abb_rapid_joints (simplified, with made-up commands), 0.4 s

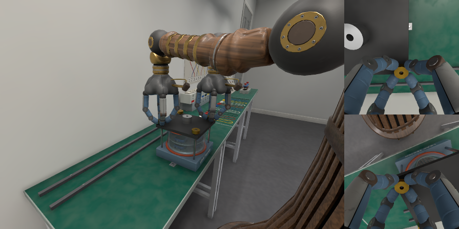R joints -24 -17 -6 114 -2 -97 7, 358 -73 970, -1 0 -100, 93 37 -1, 24, tips 0 -21 178, 22 -1 177, 1 22 178, -21 1 178. L joints -12 0 -9 98 0 -98 -26, 509 80 971, 0 0 -100, -68 73 0, 24, tips 0 21 177, 22 0 178, -1 -23 178, -22 1 177. Torso joints 707. Camera 155 545 1205, 51 -79 -34, -84 -55 1
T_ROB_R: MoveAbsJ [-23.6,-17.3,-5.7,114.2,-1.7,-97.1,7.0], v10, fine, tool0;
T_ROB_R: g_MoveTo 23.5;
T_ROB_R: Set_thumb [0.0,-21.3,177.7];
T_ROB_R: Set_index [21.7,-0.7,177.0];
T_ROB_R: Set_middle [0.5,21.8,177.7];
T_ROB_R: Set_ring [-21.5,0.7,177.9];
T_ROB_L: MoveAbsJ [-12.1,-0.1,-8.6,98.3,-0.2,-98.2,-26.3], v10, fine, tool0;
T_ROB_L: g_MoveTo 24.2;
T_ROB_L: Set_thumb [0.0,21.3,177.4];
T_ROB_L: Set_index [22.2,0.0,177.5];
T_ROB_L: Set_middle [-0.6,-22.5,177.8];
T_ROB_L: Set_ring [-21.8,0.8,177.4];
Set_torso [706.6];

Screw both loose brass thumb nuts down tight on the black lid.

T_ROB_R: MoveAbsJ [-14.2,-17.8,-12.6,114.4,-3.7,-97.1,49.9], v100, fine, tool0;
T_ROB_R: g_MoveTo 8.9;
T_ROB_R: Set_thumb [0.0,-14.3,174.2];
T_ROB_R: Set_index [12.1,-0.2,172.0];
T_ROB_R: Set_middle [0.2,10.8,171.5];
T_ROB_R: Set_ring [-9.3,-1.7,171.3];
T_ROB_L: MoveAbsJ [-12.1,-0.2,-8.8,98.6,-0.2,-98.2,-68.9], v10, fine, tool0;
T_ROB_L: g_MoveTo 8.9;
T_ROB_L: Set_thumb [0.0,14.3,173.6];
T_ROB_L: Set_index [10.8,2.3,171.6];
T_ROB_L: Set_middle [3.0,-9.7,171.0];
T_ROB_L: Set_ring [-10.9,-3.3,172.5];
